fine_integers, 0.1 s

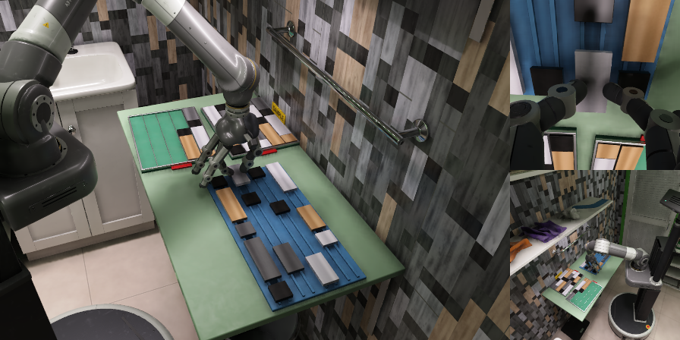R 521 -128 59, 0 0 -100, -92 38 0, 17, tips 0 -21 176, 30 104 172, 0 19 178, -30 106 171. Base. Camera -162 -827 818, 58 53 -62, 70 -72 3
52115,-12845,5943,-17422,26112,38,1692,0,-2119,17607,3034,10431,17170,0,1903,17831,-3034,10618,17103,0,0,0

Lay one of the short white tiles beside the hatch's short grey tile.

52787,-9319,6433,-17349,26247,198,237,0,-909,17146,3034,9731,17570,0,15,17067,-3034,10118,17403,-2,0,-6
